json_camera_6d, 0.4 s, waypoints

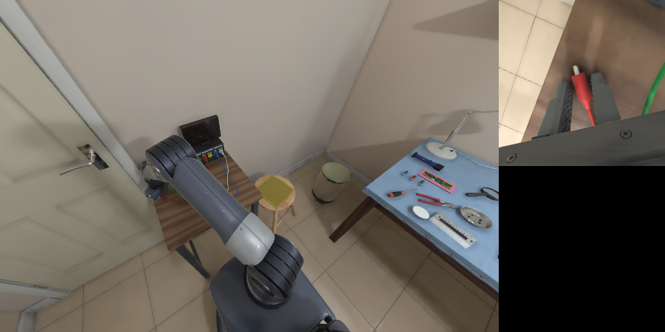R -453 154 849, -25 60 76, 29 -70 65, 23. Base. Camera 743, 0 -68 -73
{"arm": {"position": [-0.453, 0.154, 0.849], "rotation": [-0.922, -0.386, -0.002, 0.291, -0.698, 0.654], "gripper": 0.023}, "base": [0.000, 0.000, 0.000]}

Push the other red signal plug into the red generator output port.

{"arm": {"position": [-0.452, 0.154, 0.849], "rotation": [-0.922, -0.387, -0.002, 0.292, -0.698, 0.654], "gripper": 0.002}, "base": [0.000, 0.000, 0.000]}
